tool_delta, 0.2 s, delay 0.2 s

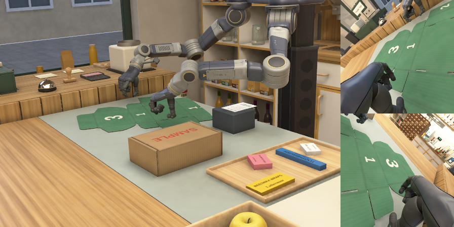R -211 499 1983, -8 99 -13, -50 -15 -85, 31, tips 16 15 111, 16 78 110, 6 44 74, -10 40 66, -21 39 60. L -56 500 1638, -10 99 7, 85 12 -51, 25, tips 16 -19 108, 17 -75 107, 6 -44 74, -10 -41 65, -21 -39 59. Base. Camera 1338, -1 28 96, 100 5 0

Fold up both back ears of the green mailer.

R488496502504500500493t500500496i500500497m500499501r500500500l500500500 L451455510498499499505t500503499i499496501m501500501r500501501l500500501 B500500500
